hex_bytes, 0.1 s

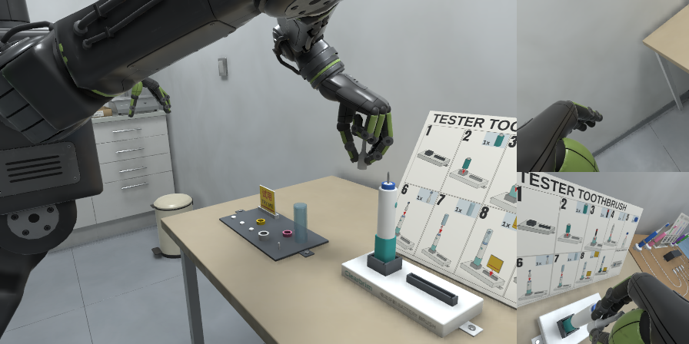R 167 155 606, 0 100 0, 92 0 -38, 8, tips 15 34 124, 23 56 125, 7 57 125, -10 42 57, -22 42 51. L -350 127 1187, 0 100 0, -85 0 -53, 96, tips 15 12 123, 21 -106 124, 4 -106 125, -13 -107 122, -28 -104 102. Base. Camera 379, -1 28 96, 100 5 0

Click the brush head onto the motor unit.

7E38837D1800800800FFF800800800800800800800800800800800800800800800800800800800800800000800800800800800800800800800800800800800800800800800800
